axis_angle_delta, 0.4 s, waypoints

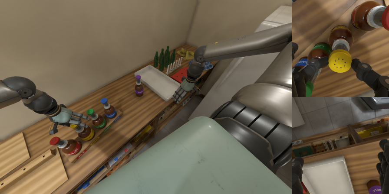R 360 -503 1097, 0 -1 -100, 0 100 -1, 126, tips 0 -75 145, 23 74 147, 0 74 147, -23 74 147. L 531 195 1102, -1 -1 -100, 41 91 -1, 35, tips 0 27 143, 23 -78 145, 0 -26 146, -23 -78 145. Base. Camera 119 -41 1655, 52 -32 -79, -52 -85 0

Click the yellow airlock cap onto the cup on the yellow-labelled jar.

right position: 0.0 0.0 0.0; rotation: -1.00 -0.04 0.01 0.1
left position: 0.0 0.1 -0.1; gripper: 4.3; thumb: 0.0 0.6 0.1; index: 0.0 -0.5 -0.3; middle: 0.0 -0.5 0.0; ring: 0.0 -0.6 -0.3
base: 0.0 0.0 0.0
